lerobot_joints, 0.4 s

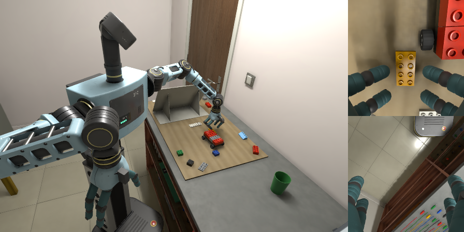R joints 153 79 -127 123 -67 105 133, 350 -320 1253, 0 0 -100, 0 100 0, 112, tips 19 -66 131, 19 66 131, -19 66 131, -19 -66 131. L joints 74 92 -112 80 -81 53 -141, 317 601 910, 0 0 -100, -58 -81 0, 38, tips 19 27 113, 19 -27 113, -19 -27 113, -19 27 113. Torso joints 837. Base. Camera 624 -522 1702, -41 74 -53, 86 51 4
{"right_j1.pos": 152.7, "right_j2.pos": 79.3, "right_j3.pos": -126.7, "right_j4.pos": 123.0, "right_j5.pos": -67.3, "right_j6.pos": 105.4, "right_j7.pos": 133.3, "right_grip.pos": 100, "right_thumb_x.pos": 18.6, "right_thumb_y.pos": -65.9, "right_thumb_z.pos": 131.2, "right_index_x.pos": 18.6, "right_index_y.pos": 65.7, "right_index_z.pos": 131.2, "right_middle_x.pos": -18.6, "right_middle_y.pos": 65.7, "right_middle_z.pos": 131.2, "right_ring_x.pos": -18.6, "right_ring_y.pos": -65.7, "right_ring_z.pos": 131.2, "left_j1.pos": 74.4, "left_j2.pos": 91.7, "left_j3.pos": -112.0, "left_j4.pos": 79.7, "left_j5.pos": -81.4, "left_j6.pos": 53.2, "left_j7.pos": -140.5, "left_grip.pos": 34, "left_thumb_x.pos": 18.6, "left_thumb_y.pos": 27.0, "left_thumb_z.pos": 113.1, "left_index_x.pos": 18.6, "left_index_y.pos": -26.8, "left_index_z.pos": 113.2, "left_middle_x.pos": -18.6, "left_middle_y.pos": -27.1, "left_middle_z.pos": 113.1, "left_ring_x.pos": -18.6, "left_ring_y.pos": 26.9, "left_ring_z.pos": 113.0, "t1.pos": 836.5, "forward.pos": 0.0, "left.pos": 0.0, "turn_left.pos": 0.0}

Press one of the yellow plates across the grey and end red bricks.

{"right_j1.pos": 152.7, "right_j2.pos": 79.3, "right_j3.pos": -126.7, "right_j4.pos": 123.1, "right_j5.pos": -67.3, "right_j6.pos": 105.4, "right_j7.pos": 133.3, "right_grip.pos": 100, "right_thumb_x.pos": 18.6, "right_thumb_y.pos": -65.8, "right_thumb_z.pos": 131.2, "right_index_x.pos": 18.6, "right_index_y.pos": 65.7, "right_index_z.pos": 131.2, "right_middle_x.pos": -18.6, "right_middle_y.pos": 65.7, "right_middle_z.pos": 131.2, "right_ring_x.pos": -18.6, "right_ring_y.pos": -65.7, "right_ring_z.pos": 131.2, "left_j1.pos": 73.9, "left_j2.pos": 91.1, "left_j3.pos": -112.4, "left_j4.pos": 79.3, "left_j5.pos": -81.2, "left_j6.pos": 52.1, "left_j7.pos": -140.5, "left_grip.pos": 36, "left_thumb_x.pos": 18.6, "left_thumb_y.pos": 28.3, "left_thumb_z.pos": 112.1, "left_index_x.pos": 18.6, "left_index_y.pos": -28.2, "left_index_z.pos": 112.2, "left_middle_x.pos": -18.6, "left_middle_y.pos": -28.3, "left_middle_z.pos": 112.1, "left_ring_x.pos": -18.6, "left_ring_y.pos": 28.2, "left_ring_z.pos": 112.0, "t1.pos": 836.5, "forward.pos": 0.1, "left.pos": 0.2, "turn_left.pos": 0.0}
